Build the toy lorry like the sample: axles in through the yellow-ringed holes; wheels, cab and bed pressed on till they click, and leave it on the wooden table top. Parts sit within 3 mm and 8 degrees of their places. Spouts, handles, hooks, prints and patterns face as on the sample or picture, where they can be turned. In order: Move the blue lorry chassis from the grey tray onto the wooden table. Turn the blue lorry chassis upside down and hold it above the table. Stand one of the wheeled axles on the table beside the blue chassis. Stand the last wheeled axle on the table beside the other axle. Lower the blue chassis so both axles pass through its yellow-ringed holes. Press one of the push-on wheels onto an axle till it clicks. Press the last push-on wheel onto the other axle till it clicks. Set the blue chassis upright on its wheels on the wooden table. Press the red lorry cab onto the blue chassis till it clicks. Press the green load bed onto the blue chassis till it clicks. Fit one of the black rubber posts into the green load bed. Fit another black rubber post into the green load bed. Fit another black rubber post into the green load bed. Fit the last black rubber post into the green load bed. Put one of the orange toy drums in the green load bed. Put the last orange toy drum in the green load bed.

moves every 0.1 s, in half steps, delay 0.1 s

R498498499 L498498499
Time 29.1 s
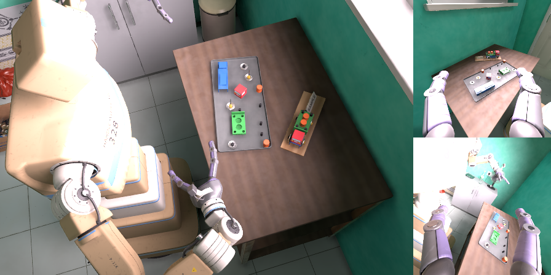C564 R473730344461517591581459542126t500426646i500574647e449724253 L458730494584529455453499412126t500575646i500426647e354733504

B500496501
B501487504
B502474507
B504461511
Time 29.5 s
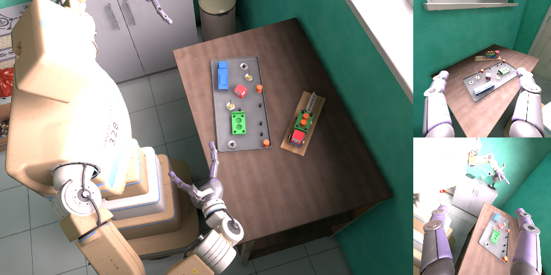C564 R474730342461517590581459543126t500426646i500574647e450724251 L458731492585528455453499412126t500575646i500426647e354733502

B505450514
B505442517
B505436518
B506433518
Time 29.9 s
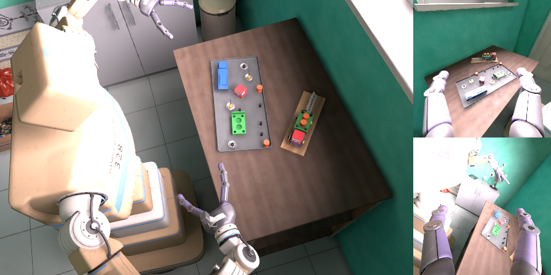C564 R481730324457517589579459546126t500426646i500574647e460723234 L459730473586529459457499410126t500575646i500426647e354733482

B507434518
B506436518
B505442517
B504451514
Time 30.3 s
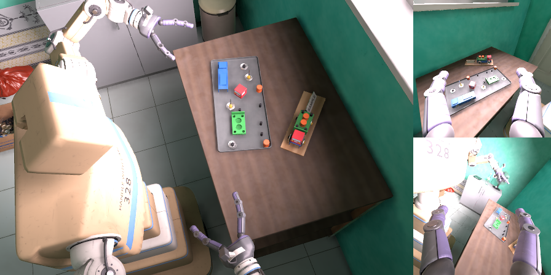C564 R491730303452516586577459550126t500426646i500574647e474724213 L461730451588529463462499408126t500575646i500426647e356733454

B504461511
B502474507
B501489503
hold
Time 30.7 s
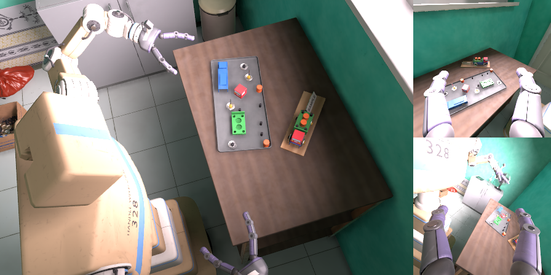C564 R496730292450516585575459552126t500426646i500574647e484724199 L463730439589529466464499407126t500575646i500426647e357733437

hold
hold
L500494494
hold
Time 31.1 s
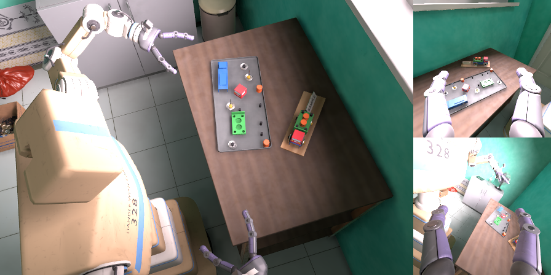C564 R496730293450517585575459552126t500426646i500574647e484724199 L462731440589529466464499407126t500575646i500426647e357733436

hold
hold
hold
Lt500504498i500496498
